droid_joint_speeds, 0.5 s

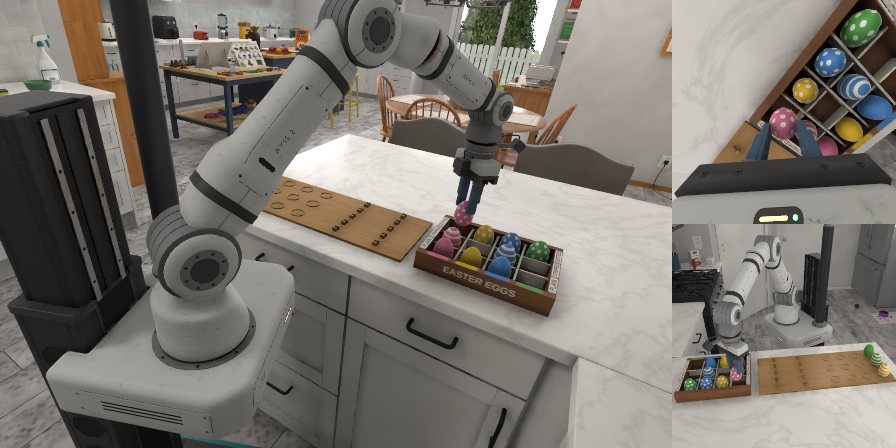R joints -41 36 81 0 63 19, 522 403 104, 0 0 -100, 37 -93 0, 36. Torso joints 508. Base. Camera 322 -434 475, -11 87 -48, 99 15 6

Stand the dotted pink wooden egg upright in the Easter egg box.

[-0.01, 0.07, 0.10, 0.00, -0.17, 0.01, 0.69, 0.000, 0.000, 0.000, 0.000]
